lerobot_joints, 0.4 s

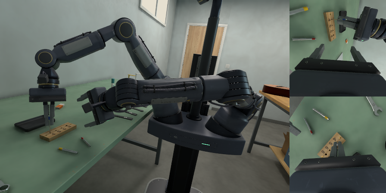R joints 25 31 -25 74 21 63 -97, 472 -519 55, 24 23 -94, 67 -74 0, 3. L joints -29 83 45 48 -8 43 21, 418 -411 99, -24 -82 -52, -20 -48 85, 88. Torso joints 515. Camera 886 -66 331, -93 -25 -26, -28 95 11
{"right_j1.pos": 25.3, "right_j2.pos": 31.4, "right_j3.pos": -25.2, "right_j4.pos": 74.0, "right_j5.pos": 20.5, "right_j6.pos": 63.3, "right_j7.pos": -97.4, "right_grip.pos": 3, "left_j1.pos": -29.4, "left_j2.pos": 83.3, "left_j3.pos": 45.0, "left_j4.pos": 48.0, "left_j5.pos": -8.3, "left_j6.pos": 42.7, "left_j7.pos": 21.5, "left_grip.pos": 80, "t1.pos": 515.0}

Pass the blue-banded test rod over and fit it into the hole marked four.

{"right_j1.pos": 25.2, "right_j2.pos": 31.4, "right_j3.pos": -25.1, "right_j4.pos": 74.3, "right_j5.pos": 20.5, "right_j6.pos": 63.0, "right_j7.pos": -97.4, "right_grip.pos": 0, "left_j1.pos": -29.4, "left_j2.pos": 83.3, "left_j3.pos": 45.0, "left_j4.pos": 48.1, "left_j5.pos": -8.3, "left_j6.pos": 42.6, "left_j7.pos": 21.5, "left_grip.pos": 80, "t1.pos": 515.1}
